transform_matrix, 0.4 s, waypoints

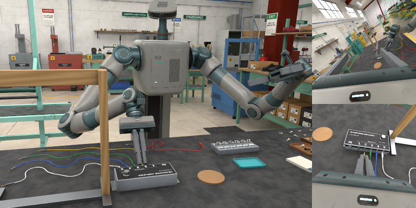R 627 -311 31, 68 -8 -73, -12 -99 0, 6. L 681 155 318, 23 -97 -7, -89 -18 -42, 128. Camera 1429 -586 439, -90 36 -23, 37 93 2
right matrix: 0.728 -0.118 0.675 0.627 -0.088 -0.993 -0.078 -0.311 0.680 -0.003 -0.733 0.031; gripper: 0.006
left matrix: -0.393 -0.890 0.231 0.681 -0.160 -0.181 -0.970 0.155 0.906 -0.418 -0.071 0.318; gripper: 0.128

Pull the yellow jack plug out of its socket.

right matrix: 0.751 -0.118 0.650 0.618 -0.091 -0.993 -0.076 -0.300 0.654 -0.002 -0.756 0.029; gripper: 0.000
left matrix: -0.394 -0.890 0.231 0.681 -0.160 -0.181 -0.970 0.155 0.905 -0.419 -0.071 0.318
